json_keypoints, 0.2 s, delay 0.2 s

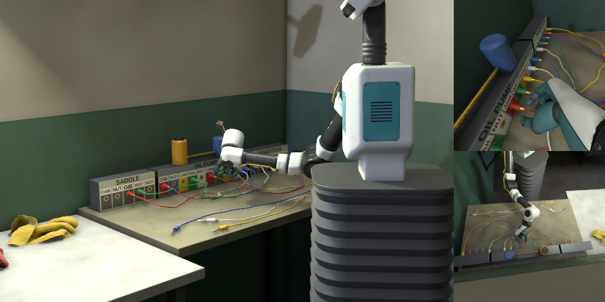R 487 -597 888, 64 -31 -70, -61 -77 -21, 12, tips 15 28 125, 15 66 125, 7 43 74, -10 40 66, -21 39 60. Base. Camera 237 1723 1442, 9 -98 -20, -100 -9 -1
{"arm": {"points": [410.5, -559.1, 972.4, 496.7, -584.7, 891.3, 477.3, -609.2, 884.7], "thumb": [14.9, 27.7, 124.8], "index": [14.9, 66.1, 125.3], "middle": [6.7, 43.1, 74.1], "ring": [-9.7, 40.0, 66.0], "little": [-21.3, 38.9, 59.7]}, "base": [0.0, 0.0, 0.000]}

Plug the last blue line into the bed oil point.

{"arm": {"points": [395.6, -519.2, 1006.5, 484.5, -521.0, 924.3, 473.0, -550.1, 918.7], "thumb": [15.6, 27.4, 124.3], "index": [14.7, 65.8, 125.2], "middle": [6.7, 43.2, 74.4], "ring": [-9.7, 39.9, 66.1], "little": [-21.0, 39.1, 58.8]}}
